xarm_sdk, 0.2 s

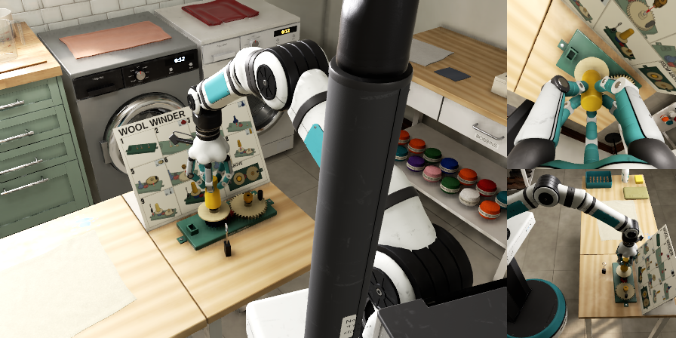R 708 160 159, 0 0 -100, 2 -100 0, 29, tips 0 -22 146, 21 -7 147, 13 18 146, -14 19 146, -22 -7 147. Base. Camera -313 341 960, 77 -23 -59, -28 -96 0
arm.set_servo_cartesian([707.6, 160.4, 158.8, -180.0, 0.0, 1.3])
arm.set_gripper_position(157)
arm.move_thumb(0.0, -21.9, 146.0)
arm.move_index(20.8, -6.6, 147.0)
arm.move_middle(13.2, 18.4, 146.1)
arm.move_ring(-13.5, 18.8, 146.5)
arm.move_little(-21.6, -6.8, 146.7)
base.move(0.0, 0.0, 0.0)

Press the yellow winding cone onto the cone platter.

arm.set_servo_cartesian([707.7, 160.3, 153.6, -180.0, 0.0, 1.3])
arm.set_gripper_position(77)
arm.move_thumb(0.0, -10.2, 139.8)
arm.move_index(1.7, -0.2, 136.4)
arm.move_middle(2.8, 4.0, 136.8)
arm.move_ring(-3.0, 3.3, 137.0)
arm.move_little(-2.5, -1.2, 136.3)
